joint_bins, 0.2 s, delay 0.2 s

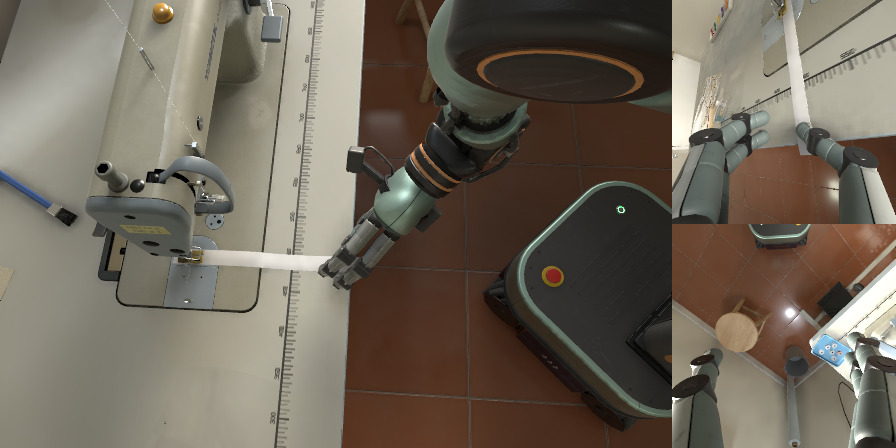R joints 108 -22 8 7 -114 -66, 623 2 1111, 0 0 -100, 0 100 0, 126, tips 0 -75 146, 12 74 147, -12 74 147. L joints -58 139 123 -127 73 20, 367 534 789, 8 78 -62, 41 -59 -70, 27, tips 0 21 145, 12 -23 147, -12 -23 147. Torso joints 578. Camera 229 630 1401, 28 -19 -94, -66 -75 -4

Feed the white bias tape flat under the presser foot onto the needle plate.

128 128 128 128 128 128 255 128 128 128 128 128 128 128 128 128 130 122 119 125 124 116 64 128 128 128 128 128 128 128 128 128 128
